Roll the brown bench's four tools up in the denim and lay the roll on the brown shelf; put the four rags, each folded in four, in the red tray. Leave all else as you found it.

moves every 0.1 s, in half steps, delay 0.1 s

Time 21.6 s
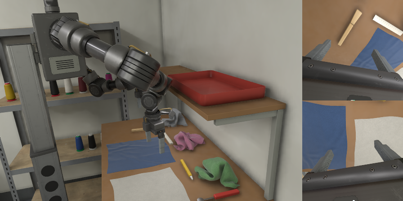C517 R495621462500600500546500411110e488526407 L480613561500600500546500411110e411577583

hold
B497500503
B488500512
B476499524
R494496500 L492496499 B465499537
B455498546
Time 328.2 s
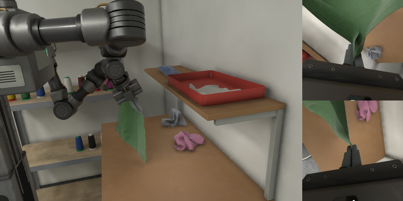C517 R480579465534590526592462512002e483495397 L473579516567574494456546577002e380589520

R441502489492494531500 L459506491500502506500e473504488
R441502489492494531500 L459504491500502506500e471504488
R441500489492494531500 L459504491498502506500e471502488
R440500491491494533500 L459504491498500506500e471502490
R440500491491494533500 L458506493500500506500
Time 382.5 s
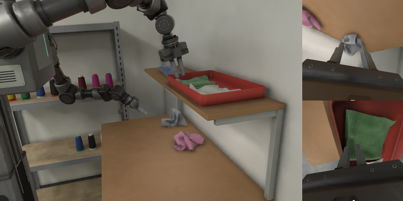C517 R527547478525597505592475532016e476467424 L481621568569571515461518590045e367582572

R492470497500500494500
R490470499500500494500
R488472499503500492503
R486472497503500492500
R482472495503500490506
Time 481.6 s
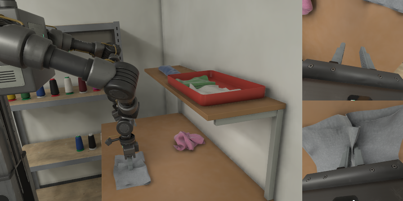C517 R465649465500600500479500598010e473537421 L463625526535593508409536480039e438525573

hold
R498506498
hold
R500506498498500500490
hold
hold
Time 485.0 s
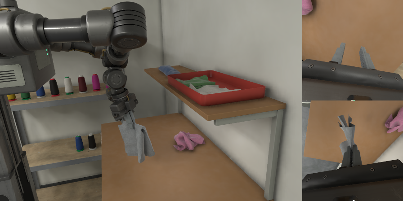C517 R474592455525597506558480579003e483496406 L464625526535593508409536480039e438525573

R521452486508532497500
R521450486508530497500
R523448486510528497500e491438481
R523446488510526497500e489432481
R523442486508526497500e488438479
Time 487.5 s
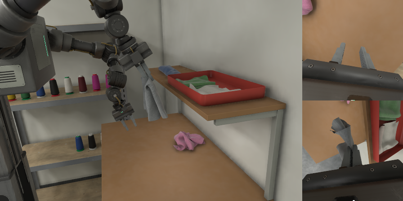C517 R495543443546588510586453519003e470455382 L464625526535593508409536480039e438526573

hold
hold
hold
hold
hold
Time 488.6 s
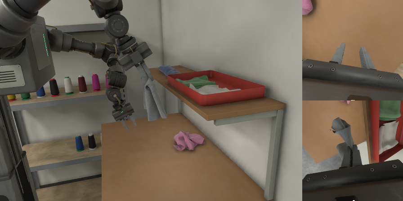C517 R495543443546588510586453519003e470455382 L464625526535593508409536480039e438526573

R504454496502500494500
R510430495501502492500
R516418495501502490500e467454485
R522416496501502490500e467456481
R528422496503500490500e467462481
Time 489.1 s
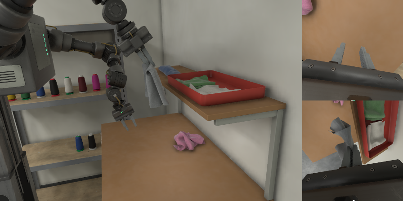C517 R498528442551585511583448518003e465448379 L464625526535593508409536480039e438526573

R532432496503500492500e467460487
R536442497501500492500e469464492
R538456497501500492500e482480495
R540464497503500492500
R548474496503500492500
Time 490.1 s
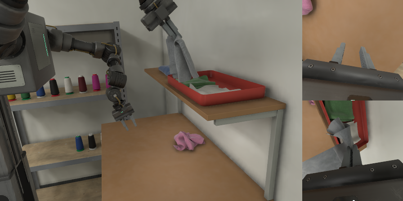C517 R524508440560579513577439517003e460442375 L464625526535593508409536480039e438525573

R580492502
R578494498500500494500
R576498500
R572502500500500496500
R570508501502500496500
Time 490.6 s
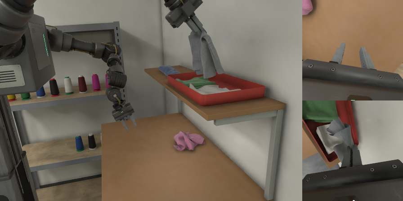C517 R544506440563577513575436516003e465447381 L464625526535593508409536480039e438525573

R570512501
R568520501500500496500
R568526501500500496500
R568530501500500496500e521530538
R566532501500500496500
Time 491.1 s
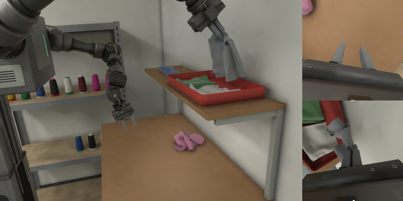C517 R562511440564575514574434516003e472454389 L464625526535593508409536480039e438525573

R552526502
R534520501
R516510499
R504504500502500498500
hold
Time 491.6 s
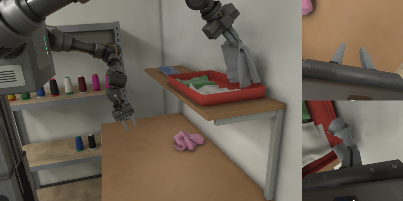C517 R573517441565575514573433516003e476461396 L464625526535593508409536480039e438525573

hold
hold
hold
hold
hold
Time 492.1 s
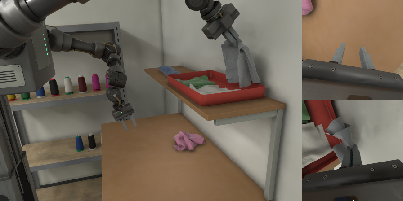C517 R573517441565574515573433516003e476461396 L464625526535593508409536480039e438525573

hold
hold
hold
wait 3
R502510498
R506520496
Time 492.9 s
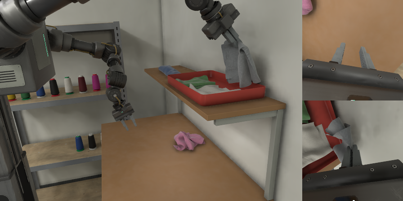C517 R573517441565574515572433516003e476461396 L464625526535593508409536480039e438525573

R504530494
R498532496
R482528497500500502500
R466522497
R456518499498500502500
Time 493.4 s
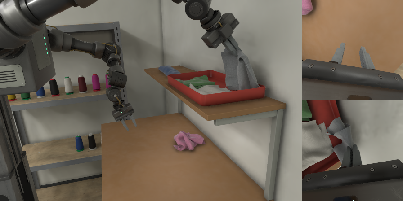C517 R571524440565575514573434516003e477464394 L464625526535594508409535480039e438525573

R452518498
R454518496500500504500e492490475
R456518499500500506500
R458518499500500506500
R460520499500500506500
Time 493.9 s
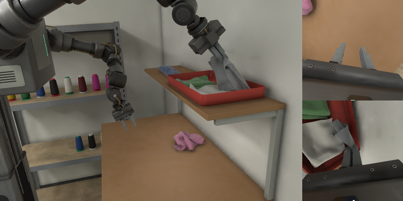C517 R559529439563577514575436516003e475463386 L464625526535593508409536480039e438526573

R462522499497500508500
R464526499497500508500
R468532502497500512500
R472536502497500514500
R480530502497500512500
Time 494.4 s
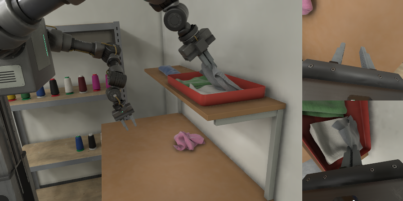C517 R550536439557582512580442518003e474463384 L464625526535593508409536480039e439526573

R486524501499500510500
R494512502500500506500
hold
hold
hold
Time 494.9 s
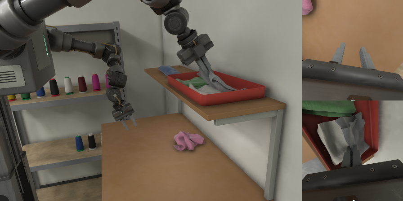C517 R548540439552585511583447518003e475465385 L464625526535593508409536480039e439526573

R498502500500500502500
R494506498
R492510497500500504500
R492510497500500504500
R494510500500500504500
R492510499500500506500
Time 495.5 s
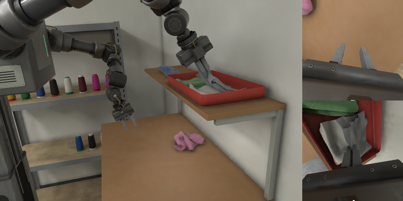C517 R547542439550586511584449518003e476466385 L464625526535593508409536480039e439526573

R492510499
R492510497498500506500
R494512498
R494512500500500504500
R494512500500500506500
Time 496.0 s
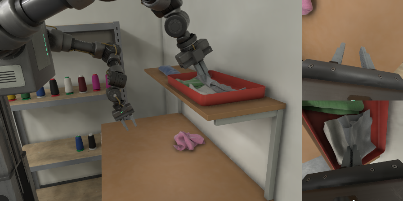C517 R545544439546588510586453519003e476467386 L464625526535593508409536480039e439526573

R494510500500500506500
R494510500500500506500
R494510498498500504500e501498508
R496512498498500504500e501496510
R494512500500500506500e503502508
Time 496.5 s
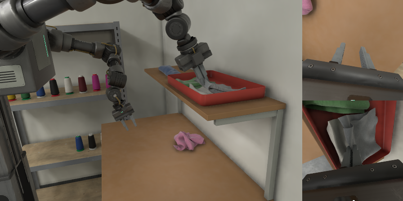C517 R544547438542590509588457519003e477468387 L464625526535593508409536480039e439526573

R494512502500500506500
R496512500500500506500
hold
R498504498
R498500500
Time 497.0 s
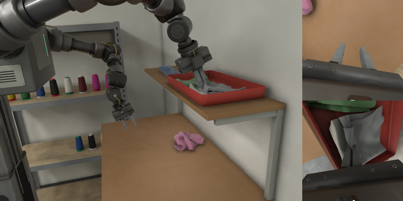C517 R543550438538592509590461520003e477469388 L464625526535593508409536480039e438526573

hold
hold
R500500500
R500500500498500502510
R496498500498500506500
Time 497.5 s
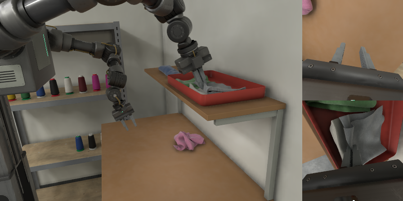C517 R543551438538592509590461520003e477469388 L464625526535593508409536480039e438526573

R490496497497500510513
R478490494495500516500
R472484494494500520500
R474480496497500516500
R480476496497500510500
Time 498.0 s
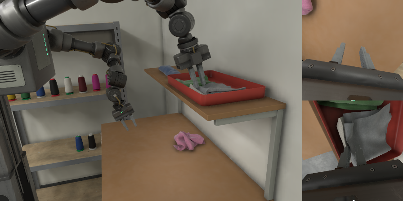C517 R538548437527596505594473521016e477467391 L464625526535593508409536480039e438525573

R486472497500500502500
R490468497500500496500
R492468495500500494500
R490468497500500494500
R488472499502500494500
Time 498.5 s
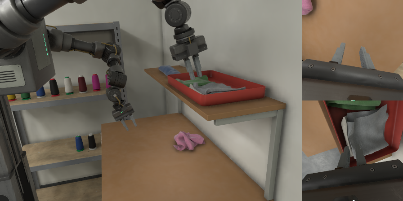C517 R535541436527596505594472521016e475462390 L464625526535593508409536480039e438525573

R488470499503500492504
R486472497503500490500
R482474495503500490506
R480474494503500490500e484478475
R480476496501500490508
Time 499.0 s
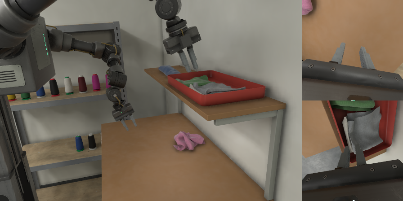C517 R532534436534594507592465520016e472458383 L464625526535593508409536480039e438526573

R484480497501500492500
R488488499500500496500
R496494500
hold
hold
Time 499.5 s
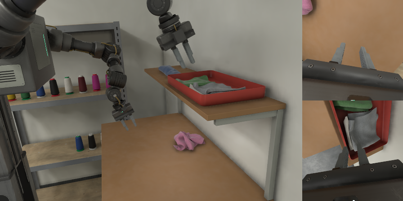C517 R529530435540591508589460520024e469454379 L463625526535593508409536480039e438525573

hold
hold
hold
R482502499504500498500 L508500499498494498500
R464506495506500500503 L518500495494486496500
R448510492508500501500 L527500492493476491500
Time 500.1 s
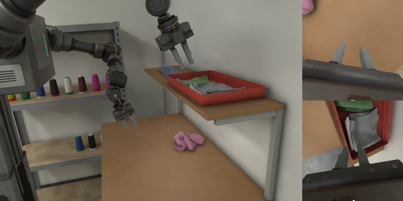C517 R526530435540591509589459519024e469455378 L465625526535593508410536477039e438526573

R439512489510502501505 L533500492491470489500
R435518491514502503500 L537502491489470489500
R440522495514500505500 L537502491487470489500
R446526498514500505500 L535502491487468489500
R454528500516500503504e487522457 L535502491487468489500
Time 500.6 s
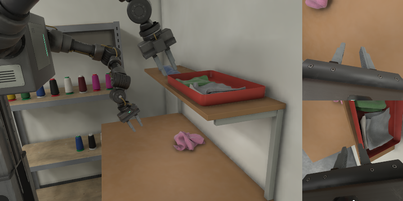C517 R511535433538591518590459515029e466458365 L474625523541591509423540451039e438529571

R460532503518498505500 L535504491487470487500
R462538503518498505503 L533504488487470487500e499516492
R466544503519500508500 L531502488485470489500e501512488
R468550504519500508500 L531504486485470489500
R469554506521498508500 L531506486485470489500
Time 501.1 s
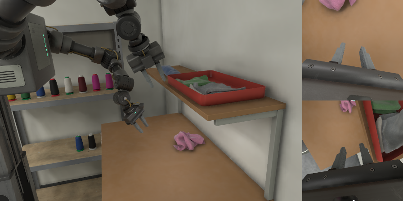C517 R501544434534588533592462508036e463466355 L482626521547587510444539427039e438533569

R469556508523498508504 L533506486485472489500
R471556510523498508500 L533506486485472489500
R471556510523498508500 L533506486483472489500
R469558512525498508500e481562462 L535508485483470489500
R471560512527500508503e477562462 L537510485483470489500
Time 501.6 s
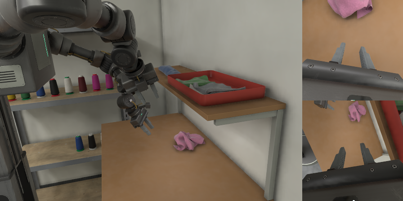C517 R494559436527582551594467502040e460483344 L491628517553584512469532410039e436539565

R471564516529498508500 L540512481481470488500
R471566516531498508500 L540514481481470488500
R471566518533498509500 L541514483481470488500
R473566518533498509500 L541516485481472488500
R477566518533498509500 L541516487483476491500e503514466
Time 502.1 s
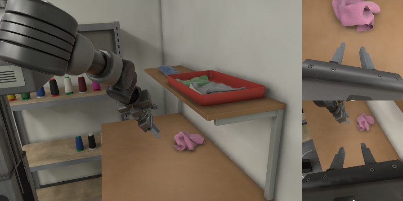C517 R486576440521567571597475495043e455501337 L502632512558581513498517402039e436545558

R479566518533498509500 L537520489484480495500e505510462
R480566521533498509500 L537520493486482497500
R480566523533496509500 L537522495488484497500
R482564523533496509500 L536524497490486497500
R484562523533496509500e503576534 L534524499490488497500
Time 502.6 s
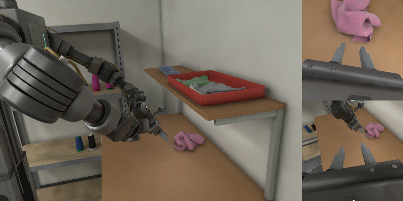C517 R481593446514545588599485492043e453519338 L512637510558580513516505401039e436549548

R487552519528498506500 L528520498492492497500
R491536513518498503500 L518514499496496498500
R495516508510500501500 L508506501
hold
hold
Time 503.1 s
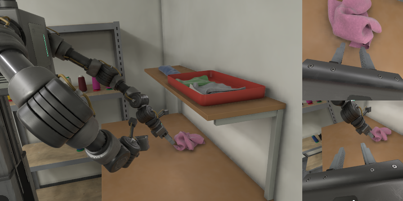C517 R479603449511529595599491491043e453533345 L517641510559580513521500402039e436552540

hold
hold
hold
L504504500
L508506501
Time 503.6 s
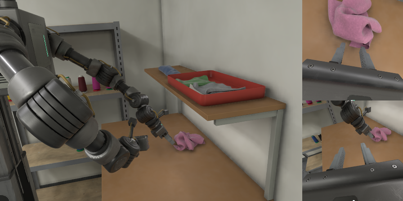C517 R479603449511529595599490491043e452534345 L517641510559580513521500402039e436552540

L510510503
L512512503
L514514503
L514514501
L512514501500498502500
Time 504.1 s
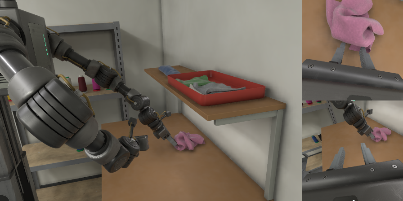C517 R479603449511529595599490491043e452534345 L521644511559580513521500402039e436553534

L510514501
L510510503500500500500
L506508502
hold
hold
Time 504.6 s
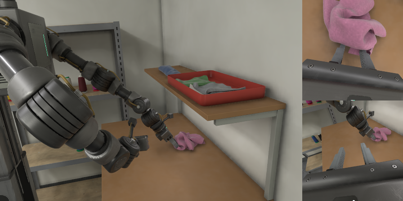C517 R479603449511529595599490491043e452534345 L523647511558580513522500402039e434553521

hold
hold
L500502500
hold
hold
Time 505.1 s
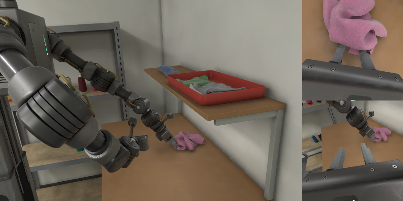C517 R479603449511529595599490491043e452534345 L523647511558580513522500402039e434553519

L500502500500500500490
L502502498
L502502496500500500490
L500502496502500500490
L500500496502500500490
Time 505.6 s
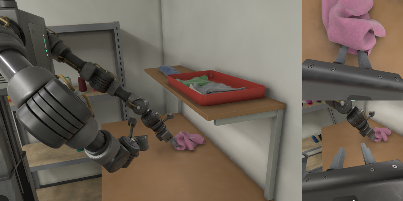C517 R478603449511529595599490491043e452534344 L523647510559580513522500402022e434554516

L500502498500500500490
L500502496500500500491
L500502496500500502495
hold
L500502500
